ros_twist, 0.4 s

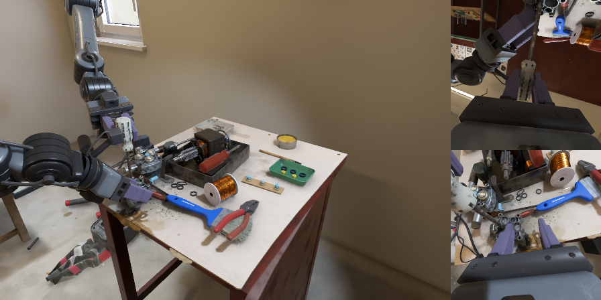R 304 56 57, 5 72 -70, 100 -8 -2, 50. L 256 81 170, 92 -32 -25, 32 95 -2, 28. Base. Camera 768 -255 440, -51 72 -47, 81 59 1

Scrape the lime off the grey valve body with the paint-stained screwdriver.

right_twist: {linear: {x: 0.000, y: 0.000, z: 0.000}, angular: {x: 0.00, y: 0.00, z: 0.00}}
right_gripper: {position: 0.050}
left_twist: {linear: {x: -0.013, y: -0.037, z: 0.000}, angular: {x: 0.00, y: 0.00, z: 0.00}}
left_gripper: {position: 0.000}
cmd_vel: {linear: {x: 0.000, y: 0.000}, angular: {z: 0.000}}
